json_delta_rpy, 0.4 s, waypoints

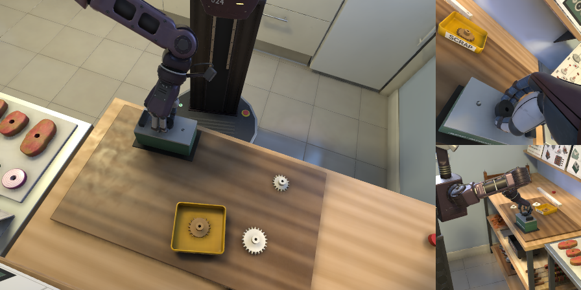R 461 -118 99, -1 0 -100, 92 -39 -1, 23, tips 13 22 104, 20 57 105, 5 58 105, -8 34 48, -18 34 44. Base. Camera 817 -13 665, -48 4 -88, -8 99 9

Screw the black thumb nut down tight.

{"arm": {"position": {"x": 0.5, "y": -1.6, "z": -0.7}, "rotation": {"roll": -0.5, "pitch": -0.6, "yaw": -50.0}, "grip": 0.11, "thumb": {"thumb_x": 1.2, "thumb_y": 15.9, "thumb_z": -4.8}, "index": {"index_x": -1.3, "index_y": -8.4, "index_z": -1.9}, "middle": {"middle_x": -0.5, "middle_y": -8.4, "middle_z": -3.0}, "ring": {"ring_x": -0.1, "ring_y": 0.2, "ring_z": 0.3}, "little": {"little_x": 0.3, "little_y": 0.2, "little_z": -0.4}}, "base": {"forward": 0.4, "left": -0.4, "turn_left": 0.0}}
